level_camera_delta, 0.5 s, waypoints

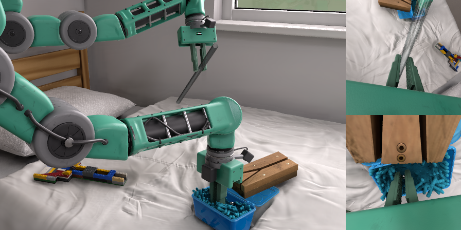R 113 532 796, 0 100 0, 64 0 -77, 10. L 85 260 1114, 9 91 -41, -97 0 -22, 15. Base. Camera 595, 0 34 94, 100 0 0

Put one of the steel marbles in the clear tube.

R499471500500500500490 L500500500500500500485
